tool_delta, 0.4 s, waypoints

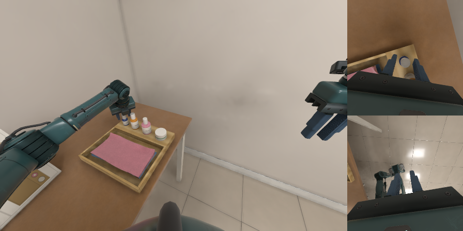R 345 219 214, -1 100 0, 99 1 -15, 26. L -266 410 531, -25 90 36, 82 0 57, 44. Base. Camera 503, 0 61 79, 100 0 0

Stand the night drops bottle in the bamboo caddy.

L508499481500500500503 B500500500
